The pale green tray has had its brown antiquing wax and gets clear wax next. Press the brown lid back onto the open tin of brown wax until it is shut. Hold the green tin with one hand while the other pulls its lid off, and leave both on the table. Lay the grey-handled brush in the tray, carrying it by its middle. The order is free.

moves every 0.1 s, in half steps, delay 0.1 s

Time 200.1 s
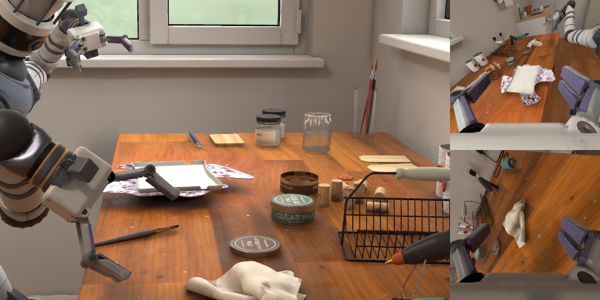C514 R478593481582557501453569445120e420598536 L431554687550529418414525456120e366574777

R523456430542554450500e548478530
R525464426552560446500e556468536
R531478430564562444500e562458544
R540496442574560447500e564446550
R556512464582552451500e562430558
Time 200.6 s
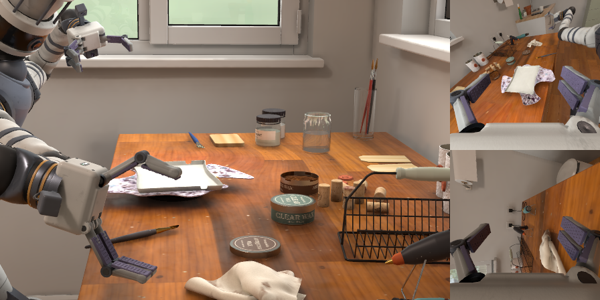C514 R486585464594519473482598508120e434588545 L431554687550529419414525456120e366574777

R580518495586544455500e558414562
R606514533586534461500e551400568
R625500569584522469500e539392570 Le502500500
R635478601576512477500e525386570
R635450623566502480500e508384566
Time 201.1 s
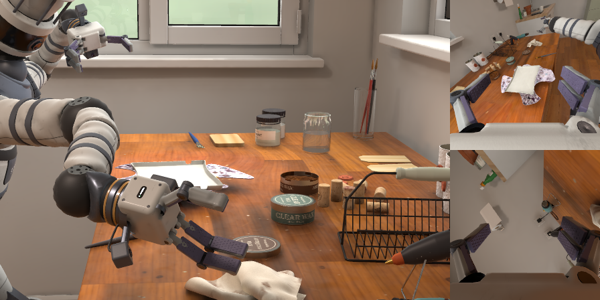C514 R512586473591512461521568570120e444564560 L431554687550529419414525456120e366574777

R629424639556496484500e494386562
R611404643544492488500e484396556
R589394637532490490500e478408548
R565396620524488490500e474424540
R547408602516490492500e476440532
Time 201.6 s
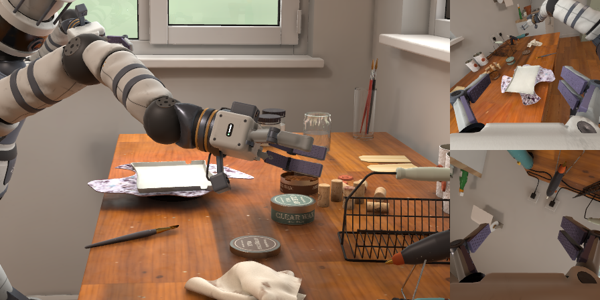C514 R537564505595513471523536590120e441541573 L431554687550529418414525456120e366574777

R531428576510492494500e478456522
R518452548506494496500
R506478522
R502496506
hold
